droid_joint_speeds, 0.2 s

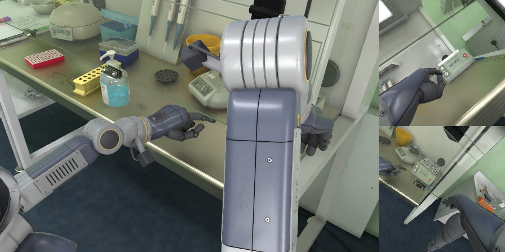R joints 65 77 -39 107 68 -110 23, 443 -337 1011, 0 0 -100, 100 0 0, 96, tips 15 -12 123, 21 106 124, 4 106 125, -13 107 122, -28 104 102. L joints -67 33 57 86 -10 -27 -18, 618 -52 812, 62 -19 -76, -73 22 -65, 0, tips 33 -78 94, 29 -110 121, 5 -40 64, -10 -38 58, -22 -38 55. Torso joints 446. Camera 68 -479 1348, 63 51 -59, 63 -77 2

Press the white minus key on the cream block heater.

[0.00, 0.00, 0.00, 0.00, 0.00, 0.00, 0.00, 0.00, 0.000, 0.000, 0.000, 0.000, 0.000, 0.000, 0.000, 0.000, 0.000, 0.000, 0.000, 0.000, 0.000, 0.000, 0.000, 0.04, 0.04, -0.02, -0.06, -0.01, 0.02, -0.02, 1.00, 0.000, 0.000, 0.000, 0.000, 0.000, 0.000, 0.000, 0.000, 0.000, 0.000, 0.000, 0.000, 0.000, 0.000, 0.000, 0.000]
